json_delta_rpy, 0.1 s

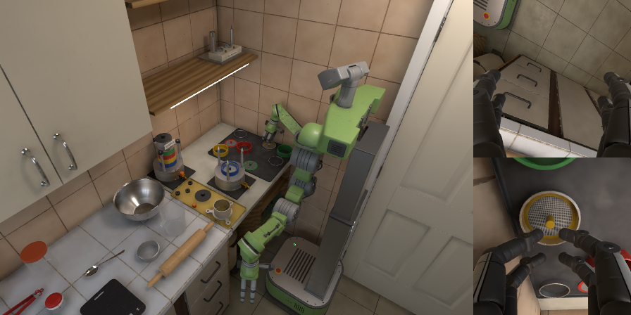R 529 -299 65, 21 0 -98, 3 100 1, 19, tips 18 -18 146, 18 16 146, -18 16 146, -18 -17 145. L 77 637 100, 0 0 -100, -45 89 0, 126, tips 18 74 147, 18 -74 147, -18 -74 147, -18 74 147. Base. Camera -210 1144 1221, 44 -64 -63, -82 -57 0

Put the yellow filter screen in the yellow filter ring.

{"right": {"grip": 0.18}}
